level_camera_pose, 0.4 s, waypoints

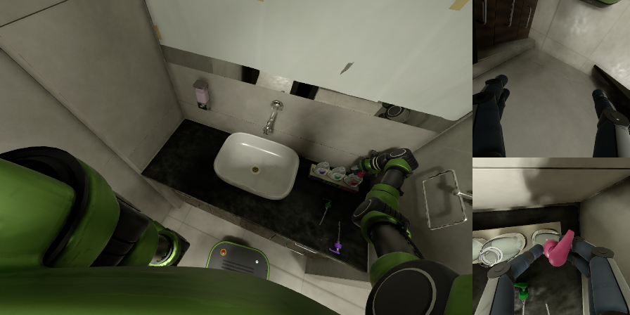R 648 813 399, 26 96 11, 89 -20 -40, 24, tips 0 -21 145, 12 20 146, -12 21 146. L -552 833 171, -17 98 11, -5 10 -99, 126, tips 0 75 145, 12 -74 147, -12 -74 146. Base. Camera 955, 0 85 52, 100 0 0
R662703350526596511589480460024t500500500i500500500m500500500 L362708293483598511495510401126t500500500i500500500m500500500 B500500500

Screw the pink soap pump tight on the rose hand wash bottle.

R662704350525596485524479405009t500505499i500496499m500495499 L362708293483598512495511401126m500499500
